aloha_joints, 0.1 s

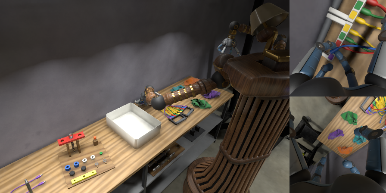R joints 47 107 -70 113 113 -100 43, 569 -152 527, 0 0 -100, 88 47 0, 163, tips 0 -148 155, 79 1 179, 0 35 132, -80 0 179. L joints 88 69 -109 95 59 -45 116, 670 585 32, 50 -3 -87, 12 -99 11, 163, tips 0 149 155, 24 4 181, 0 -34 132, -1 -1 169. Torso joints 399. Base. Camera -899 1087 1170, 80 -25 -54, -27 -96 5
[1.532, 1.208, -1.899, 1.660, 1.036, -0.783, 2.031, 0.84, 0.000, 0.149, 0.155, 0.024, 0.004, 0.181, 0.000, -0.034, 0.132, -0.001, -0.001, 0.169, 0.814, 1.864, -1.229, 1.971, 1.974, -1.752, 0.757, 0.83, 0.000, -0.148, 0.155, 0.079, 0.001, 0.179, 0.000, 0.035, 0.132, -0.080, 0.000, 0.179, 0.399, 0.000, 0.000, 0.000]

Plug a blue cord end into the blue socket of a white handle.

[1.526, 1.205, -1.901, 1.647, 1.044, -0.783, 2.023, 0.84, 0.000, 0.148, 0.155, 0.007, 0.001, 0.173, 0.000, -0.034, 0.133, -0.004, -0.001, 0.172, 0.812, 1.865, -1.230, 1.969, 1.974, -1.753, 0.757, 0.83, 0.000, -0.148, 0.155, 0.080, 0.001, 0.179, 0.000, 0.035, 0.132, -0.080, 0.000, 0.179, 0.398, 0.000, 0.000, 0.000]
